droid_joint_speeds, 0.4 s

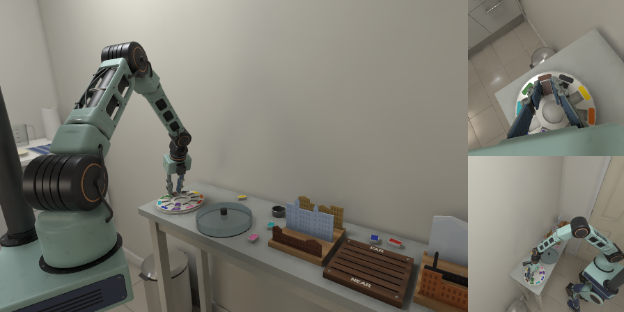R joints -53 46 -7 95 52 30 91, 379 511 43, -2 43 -90, 100 6 0, 26. Torso joints 366. Base. Camera 59 -591 504, 47 84 -28, 87 -50 -4

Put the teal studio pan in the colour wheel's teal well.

[-0.03, -0.10, -0.05, 0.06, -0.03, 0.03, 0.07, 0.74, 0.000, 0.000, 0.000, 0.000]
